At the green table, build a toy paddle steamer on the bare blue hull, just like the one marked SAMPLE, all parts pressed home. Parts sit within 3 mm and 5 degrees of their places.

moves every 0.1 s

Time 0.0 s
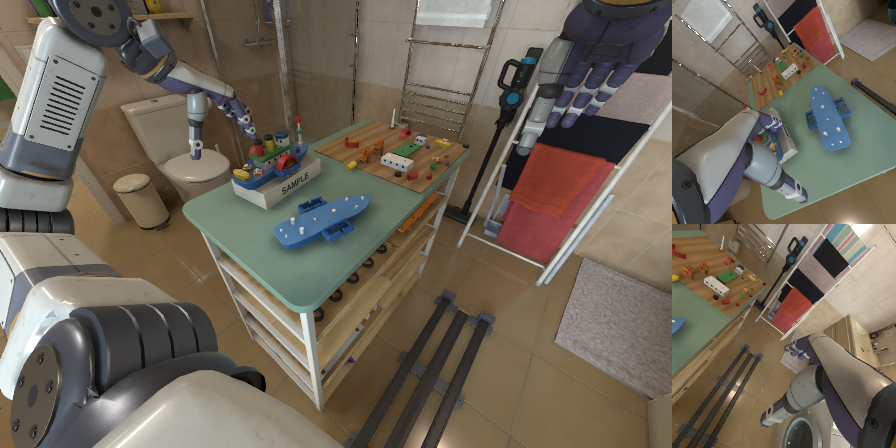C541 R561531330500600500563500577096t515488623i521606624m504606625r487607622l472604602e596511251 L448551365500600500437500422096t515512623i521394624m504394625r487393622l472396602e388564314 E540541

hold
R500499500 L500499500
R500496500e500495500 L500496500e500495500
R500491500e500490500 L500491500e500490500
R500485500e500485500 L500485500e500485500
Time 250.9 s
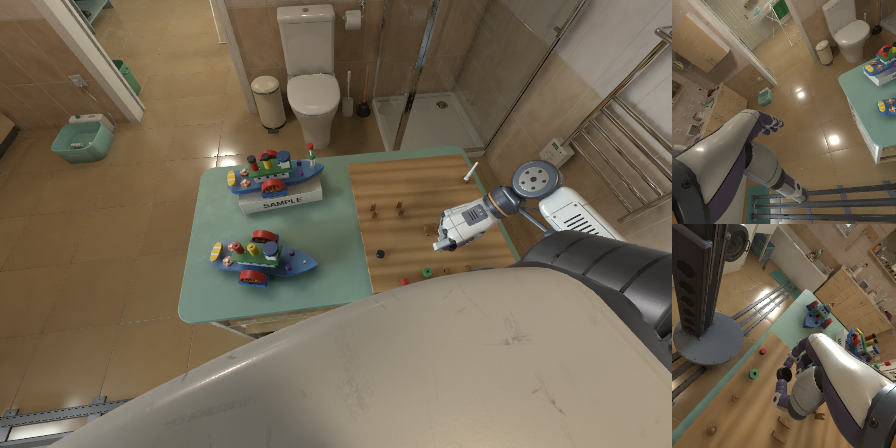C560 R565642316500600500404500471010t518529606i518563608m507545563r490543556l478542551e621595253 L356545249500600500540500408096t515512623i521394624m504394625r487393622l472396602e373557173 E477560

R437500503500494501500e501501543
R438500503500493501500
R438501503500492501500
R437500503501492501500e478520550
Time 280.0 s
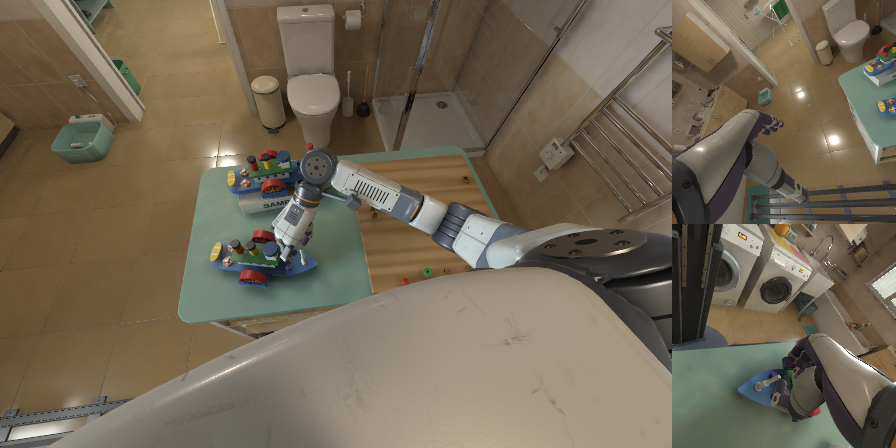C560 R476647316496600494442492419010t517530606i518565608m506543574r490540566l479540559e564615313 L356545249500600500540500408096t515512623i521394624m504394625r487393622l472396602e373557173 E477560

R500497499506500496500
R500503499504500497500
R500505500502500498500
hold
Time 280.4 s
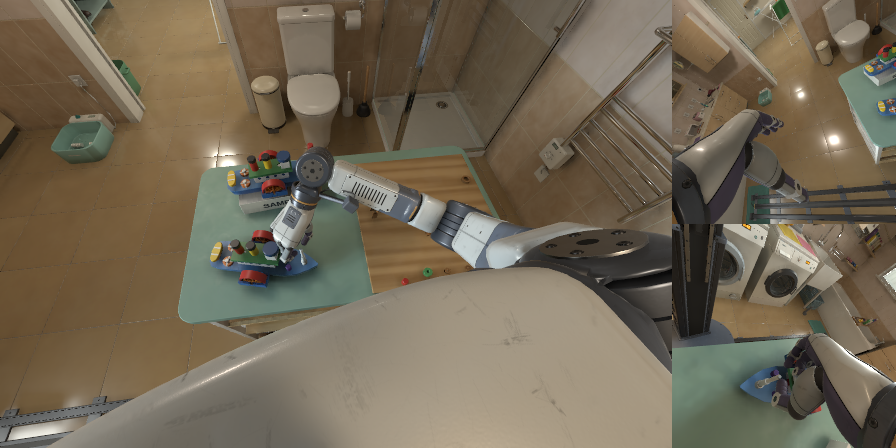C560 R477647316500600500441500419010t517530606i518565608m506543574r490540566l478539560e563615314 L356545249500600500540500408096t515512623i521394624m504394625r487393622l472396602e373557173 E477560

hold
hold
Rt500505500i500495500
hold
Ri500495500
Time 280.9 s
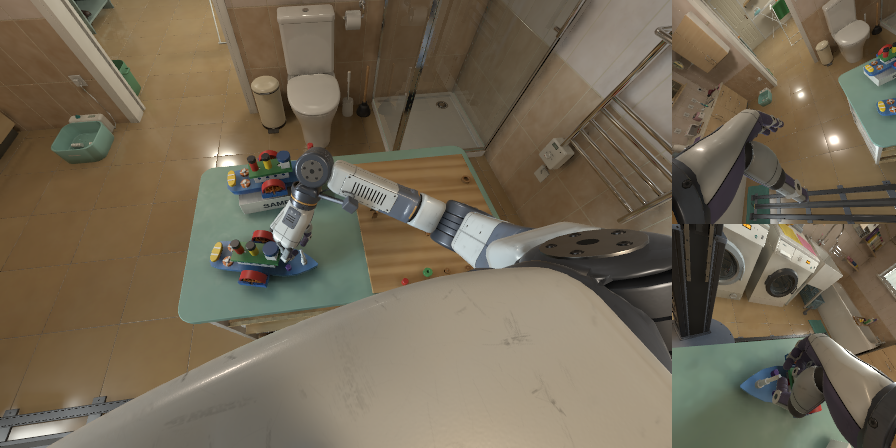C560 R477647316500600500441500419004t517534606i518561608m506543574r490540566l478539560e563615314 L356545249500600500540500408096t515512623i521394624m504394625r487393622l472396602e373557173 E477560

Ri501495500
Ri501495500
Rt500497500i501495500
Rt500496500i500495500
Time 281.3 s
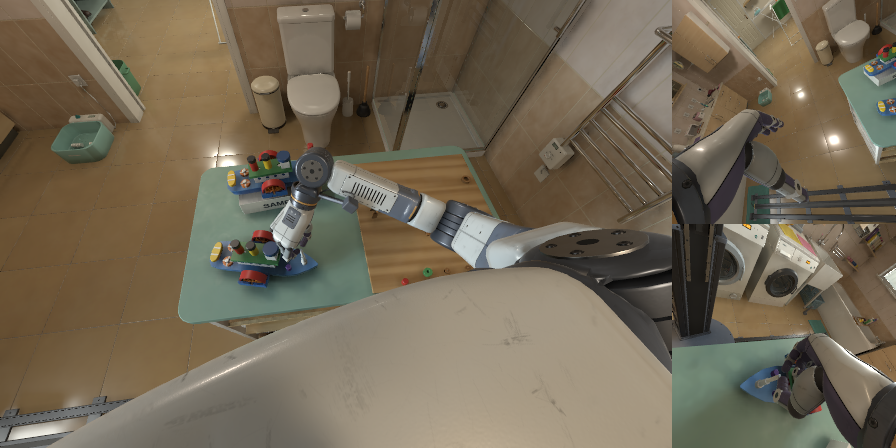C560 R477647316500600500441500419000t517534606i519557608m506543574r490540566l478539560e563615314 L356545249500600500540500408096t515512623i521394624m504394625r487393622l472396602e373557173 E477560

Ri500495500
Rt500501499i500499499
Rt501508497i501495496m500500498r500500498l501500499
Rt500505500i500498499m500500501r500499500l501500500
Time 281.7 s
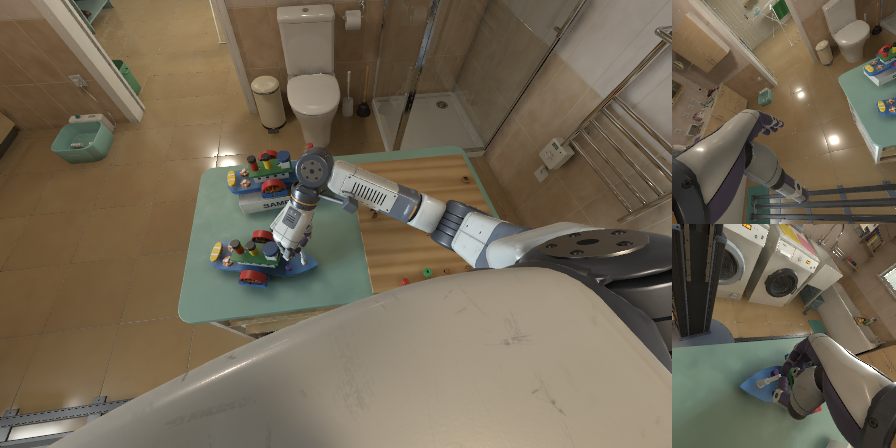C560 R477647316500600500441500419000t518536605i519552606m506543573r490540565l479539559e563615314 L356545249500600500540500408096t515512623i521394624m504394625r487393622l472396602e373557173 E477560

Rt500504501i500498501r500500501
Rt500502502r500500501
Rt500503501
R500502500t500504500m500501500
R500505500t500505500
R500508500t500505496i501494496m500501499r500500498l500500499
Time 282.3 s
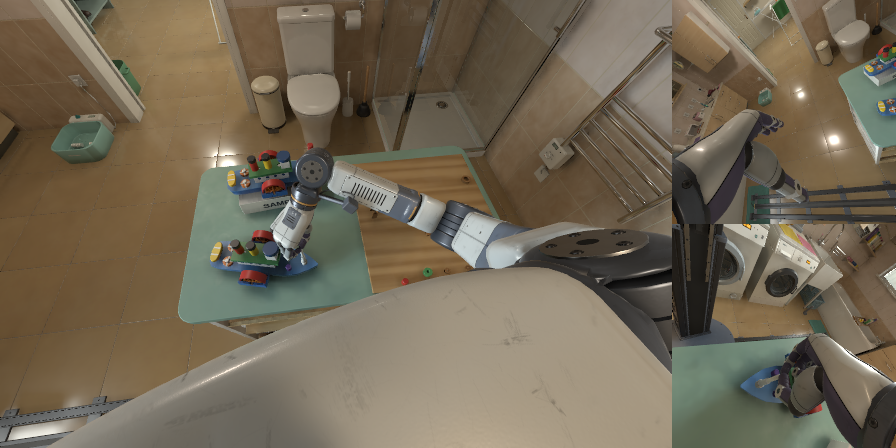C560 R477648316500600500441500419000t518540607i519552609m506543574r490540566l479539559e563615314 L356545249500600500540500408096t515512623i521394624m504394625r487393622l472396602e373557173 E477560

R500510500t501507496i502492495m500500497r500500497l500500497
R500512500t500503498i501494497l501500497
R501514500m500500497r500500497
R501516500m500500497l500501498
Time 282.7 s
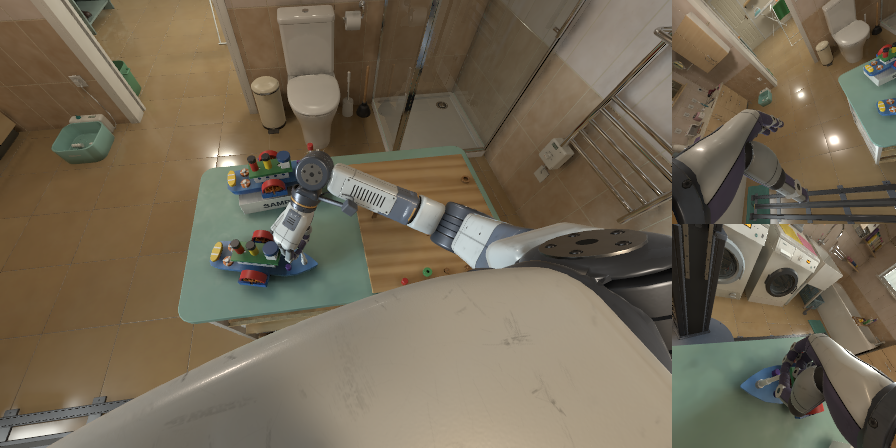C560 R476649317499600500441500419000t517540605i520551606m506543571r490540563l479539557e563615314 L356545249500600500540500408096t515512623i521394624m504394625r487393622l472396602e373557173 E477560

R501516501t501505499r500501498
Ri501495499
Rt502506499i501494499r500501499
R501512501t501507499
R502507501t501508499m500500499r500501499l500500499
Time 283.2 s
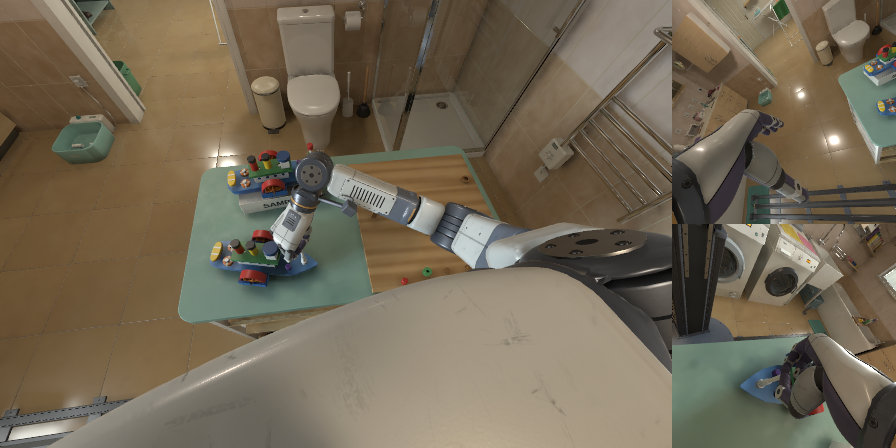C560 R476650317499600500441500419000t517539603i520551605m506543569r490541561l479540555e563615314 L356545249500600500540500408096t515512623i521394624m504394625r487393622l472396602e373557174 E477560

R502501501i500493498
R501494501t502509498m500501499r500500499
R501492501t502509496i500492496m500501499r500500499
R500493500t501509495m500501499r499500498l500501499
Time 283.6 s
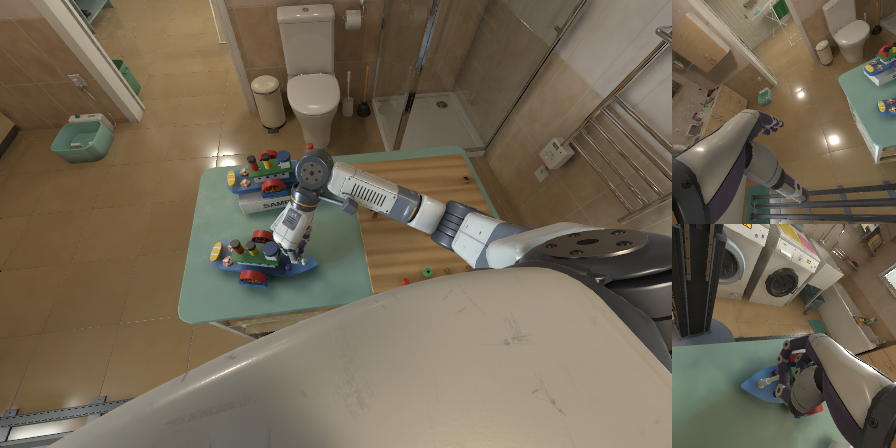C560 R477648316500600500441500419000t517541605i523549607m506544567r490541560l478540554e563615313 L356545249500600500540500408096t515512623i521394624m504394625r487393622l472396602e374557173 E477560

Rt502509495i498492495m500500499
Rt502510495i501490494m500500498
R500499500t503511494i502490493r500501499l501500499
Ri502489492
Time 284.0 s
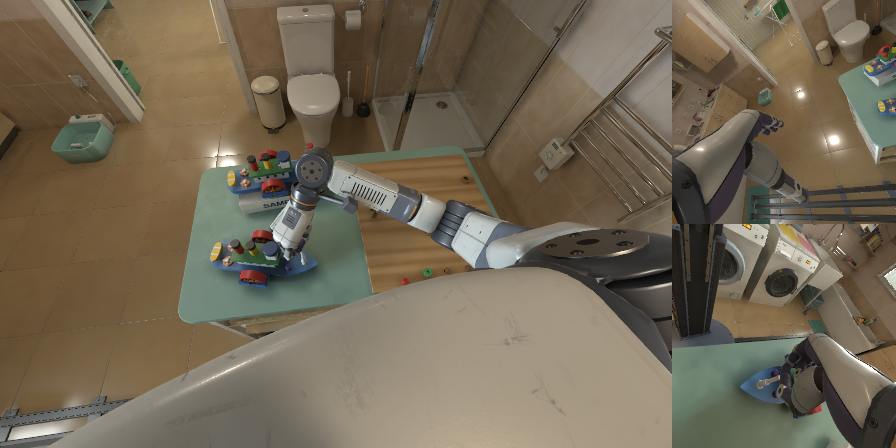C560 R477647316500600500441500419000t516541606i519550608m506544566r490542559l478541553e563615314 L356545249500600500540500408096t515512623i521394624m504394625r487393622l472396602e373557173 E477560

R500500500t503512493m500500499r500501499l500500499
R503498500t503508495i502493494m500500501r500500501l500500501
R507494499t501495501i499508499m500499505r500498503l501499503
R515492499499499499500t500482502i497521500m500498505r500499503l500499503
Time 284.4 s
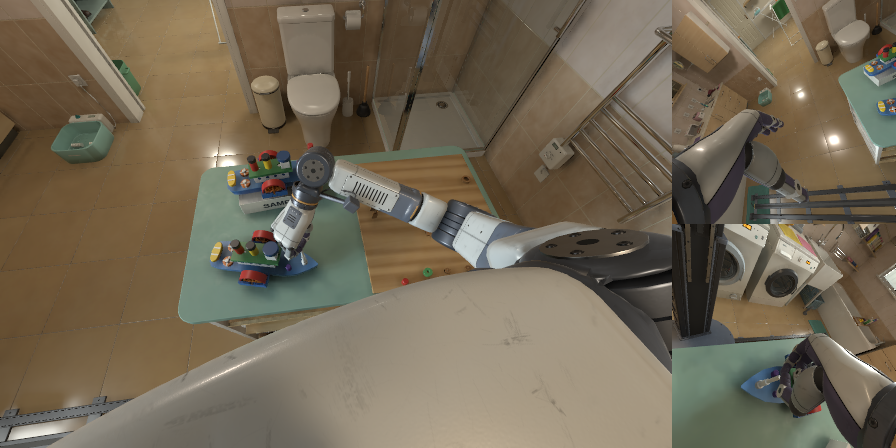C560 R478646316500600500441500419000t516541605i519552607m506544567r490542559l478541554e564614314 L356545249500600500540500408096t515512623i521394624m504394625r487393622l472396602e373557173 E477560

R525492498t500478502i498522501m500498505r500497504l501498504
R536494498499498498500i498517501m500499504r500498504
R546495497498497498500m500501504l501499503
R552496496498496497500r500500502
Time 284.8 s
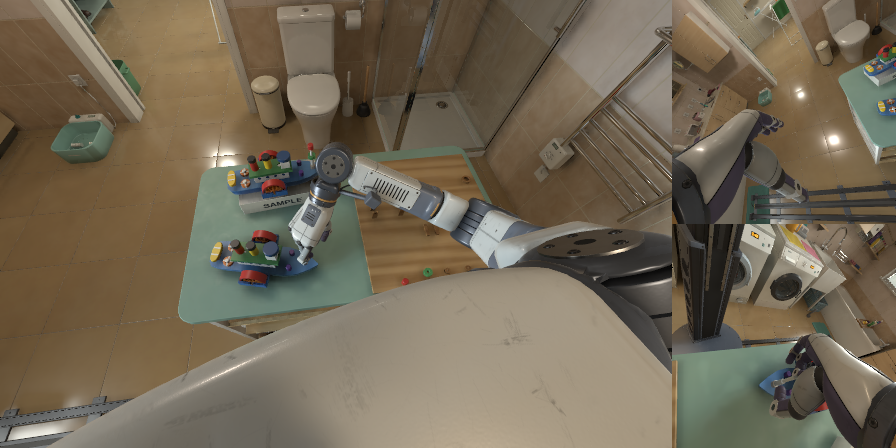C560 R490643315502600498443500417023t516520607i517574608m506542573r490539564l479539558e575612313 L356545249500600500540500408096t515512623i521394624m504394625r487393622l472396602e374557173 E477560

R556497496497496496500
R558499496497496495500r500501501l500501501
R558500497497495495500i500499500r500501501
R558500496497495495500t500501500
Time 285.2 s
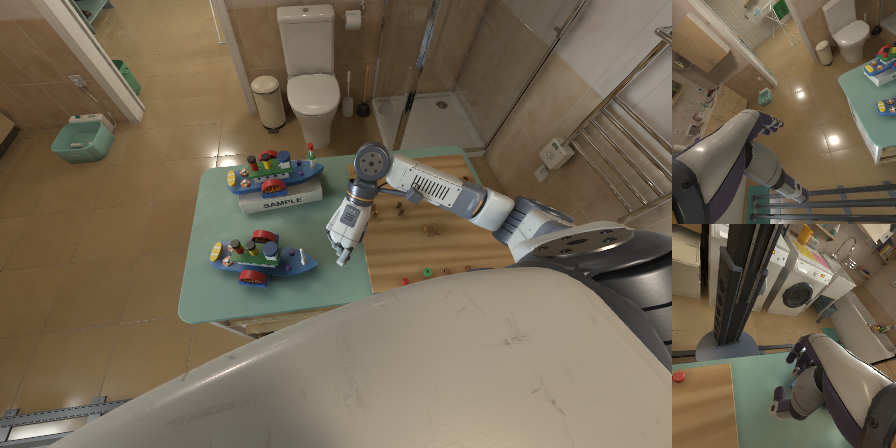C560 R512642314507600495448500414025t516520607i517574608m506543574r490540565l479539559e592605309 L356545249500600500540500408096t515512623i521394624m504394625r487393622l472396602e373557173 E477560

R558501496497494495500
R558503496497495495500
R557506496497495495500
R557509496497495495500
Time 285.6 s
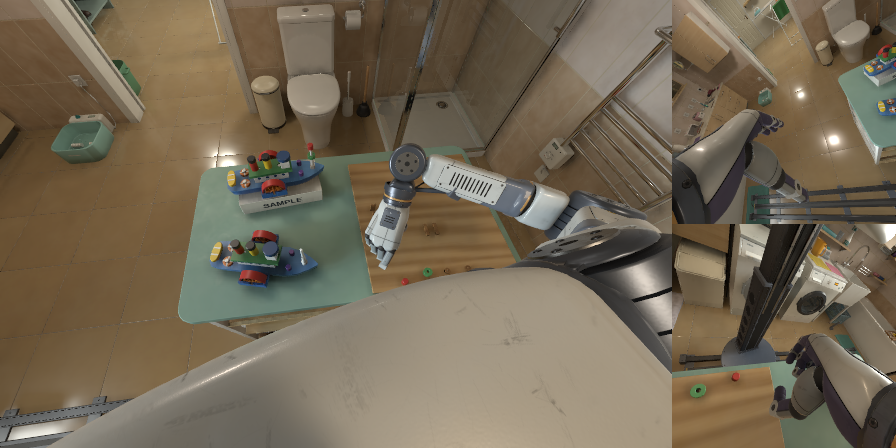C560 R535643312514599493454500411023t516520607i517574608m506543574r490540566l479539559e608593304 L356545249500600500540500408096t515512623i521394624m504394625r487393622l472396602e373557173 E477560

R556514496497495495500
R552520496498495495500
R545525497498496495500
R534529497498497496500
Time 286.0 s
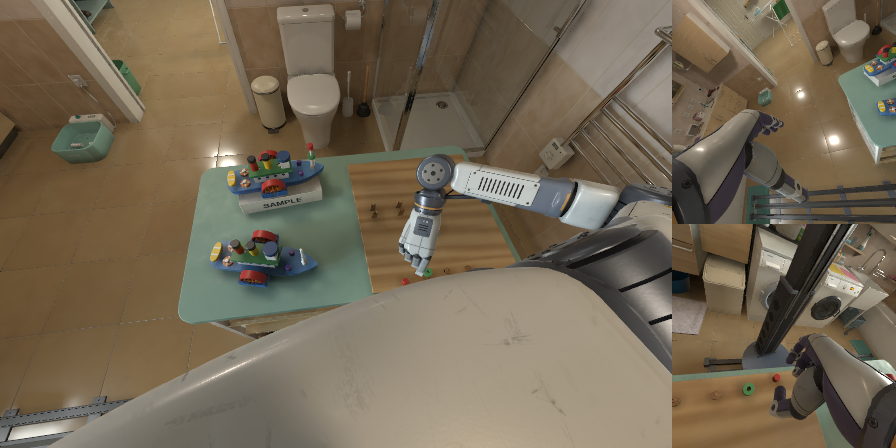C560 R555650311520597491460500408023t516520607i517574608m506543574r490540566l479539559e618582300 L356545249500600500540500408096t515512623i521394624m504394625r487393622l472396602e373557173 E477560

R525531498499498497500
R516530499500498498500
R509526499500498499500
R503520500
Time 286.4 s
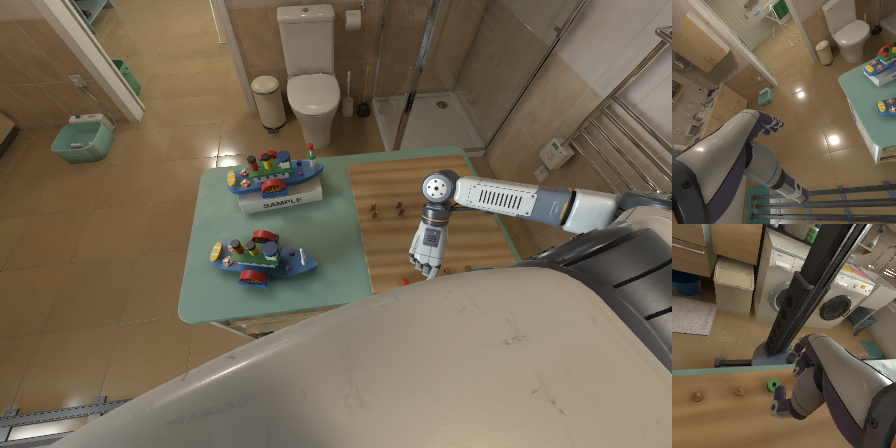C560 R563660310523597490462500407023t516520607i517574608m506543574r490540566l479539559e618584298 L356545249500600500540500408096t515512623i521394624m504394625r487393622l472396602e373557173 E477560

R501515500500499499500
R500509500
hold
hold
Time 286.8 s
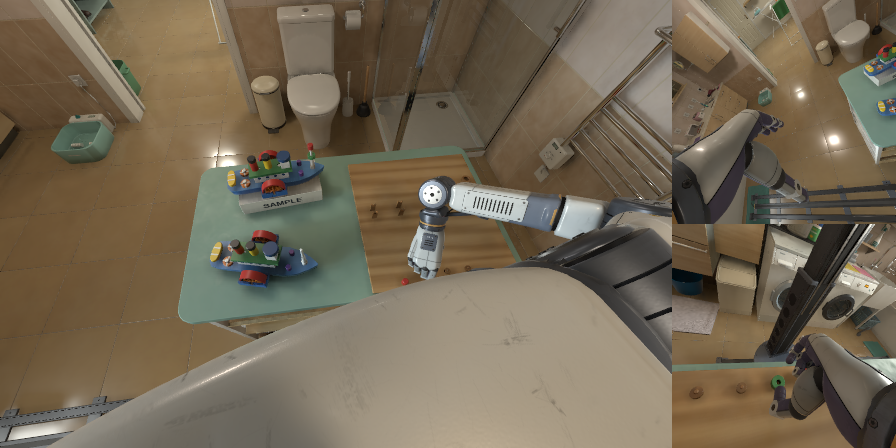C560 R563666310524597490463500407023t516520607i517574608m506543574r490540566l479539559e617587297 L356545249500600500540500408096t515512623i521394624m504394625r487393622l472396602e373557173 E477560

hold
R500503501
R500507501500500501500
R500512501
R500515501
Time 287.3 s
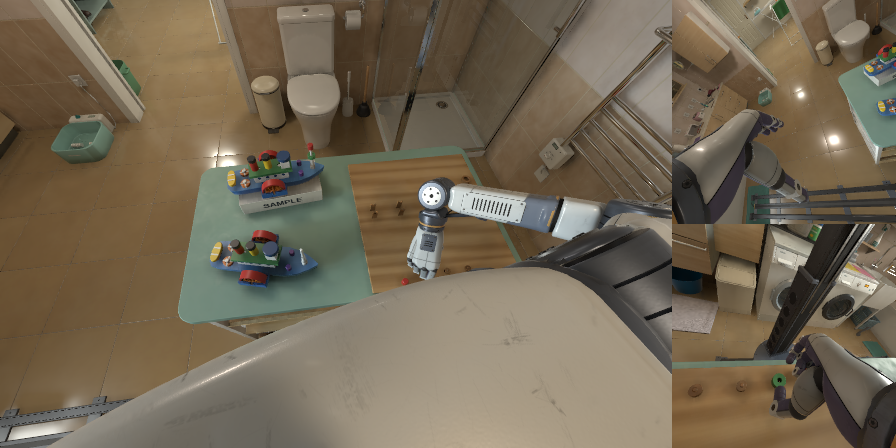C560 R563668311524597490463500407023t516520607i517574608m506543574r490540566l479539559e616588297 L356545249500600500540500408096t515512623i521394624m504394625r487393622l472396602e373557173 E477560

R500515500
R500514500t500503500i500495500
R500511500
R500508500t501504500i501495500
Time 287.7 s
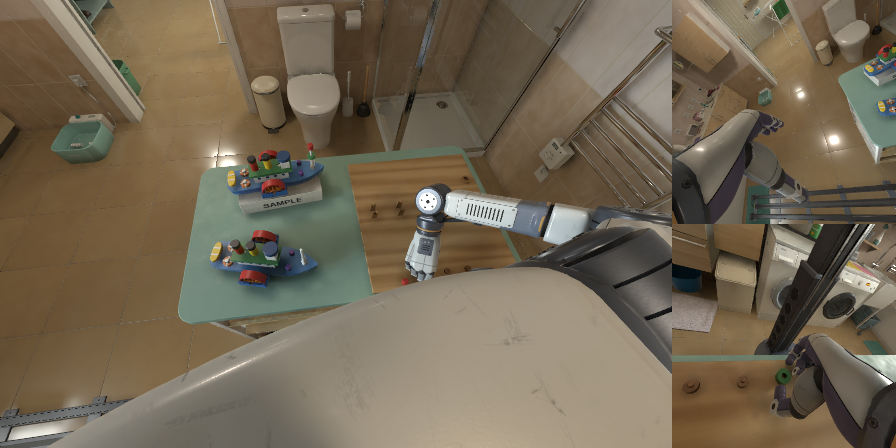C560 R563674311523597490463499407020t516522607i517570608m506543574r490540566l479539559e614592297 L356545249500600500540500408096t515512623i521394624m504394625r487393622l472396602e373557173 E477560

R500504500t501503500i501495500
Rt501503500i501495500
Ri500495500
Rt500503500i500495500
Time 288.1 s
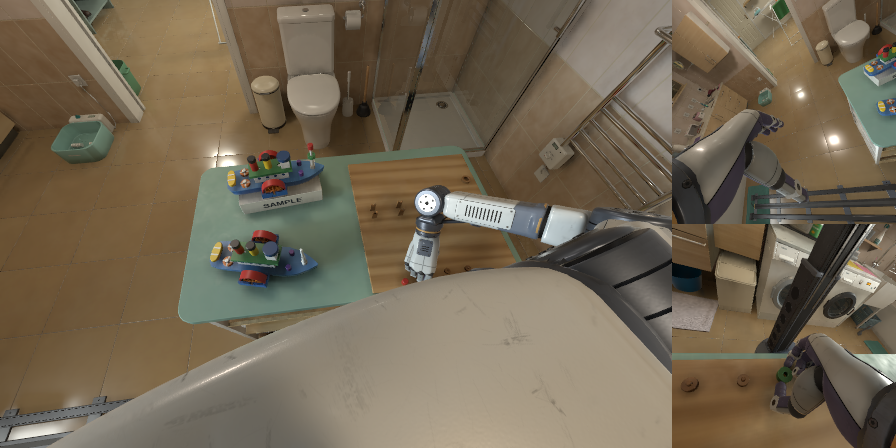C560 R563675311523597490463500407013t517526607i518564608m506543574r490540566l479539559e614592297 L356545249500600500540500408096t515512623i521394624m504394625r487393622l472396602e373557173 E477560

Rt500503500i500495500
Rt499499499i500499499
Rt500502498i501497498m500500499r500500499l500500499
Rt500506497i501495496m500500497r500500497l500500497
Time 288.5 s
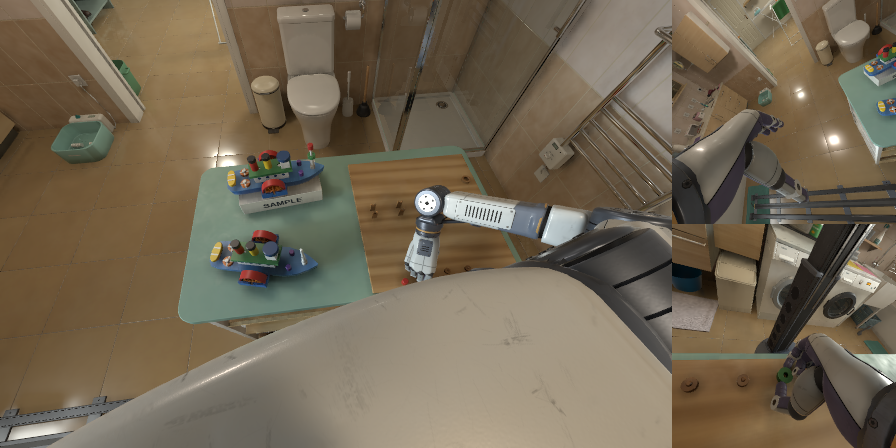C560 R563675311523597490463500407012t517526606i518563608m506543574r490540566l479539559e614592297 L356545249500600500540500408096t515512623i521394624m504394625r487393622l472396602e373557173 E477560

Rt501508498i501493497
R500497500m500500497r500500497l501501497
R500491500t501507498i502491497m500500497r500500497l501501498
R499481500500501500500m500500497l501501498
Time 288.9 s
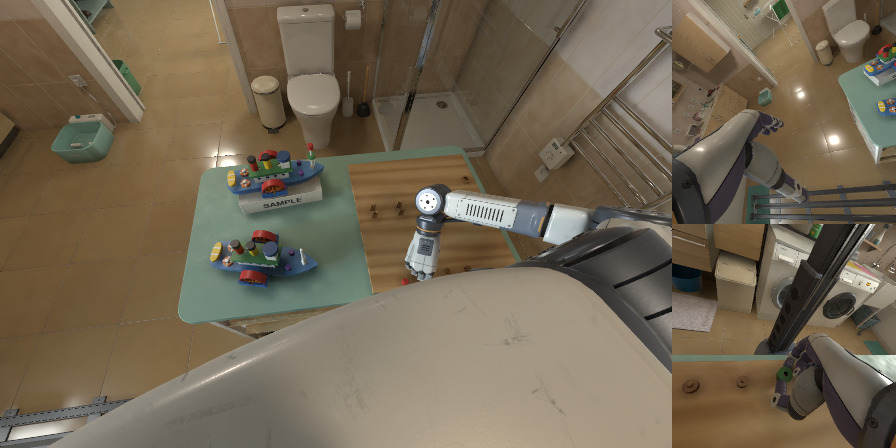C560 R563672311523597490463500407010t518529607i518563608m506544569r490540561l479540555e615591297 L356545249500600500540500408096t515512623i521394624m504394625r487393622l472396602e373557173 E477560

R498471501500502500500m500500497r500500497l500500498
R492462501500504500500t500505497i501493496m500500497l500500498
R485455501500505500500t500506497i501492496m500500497r500501497l500500498
R474452502500507500500m500500497l500501498
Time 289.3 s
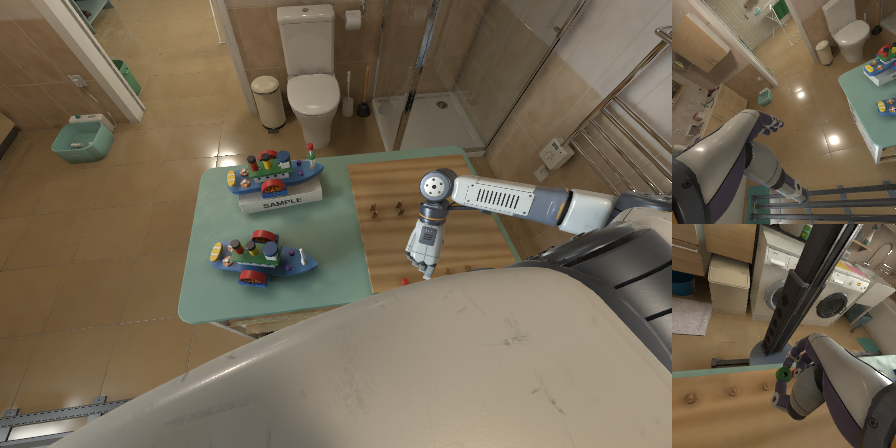C560 R559657311523597490458500409009t518529607i518563608m506544566r490541558l479541553e618585298 L356545249500600500540500408096t515512623i521394624m504394625r487393622l472396602e373557173 E477560

R464454503499508500500m500500497r500501498l500501498
R454462503499509500500m500501498r500501498
R446470504499510500500
R442479504500510500500
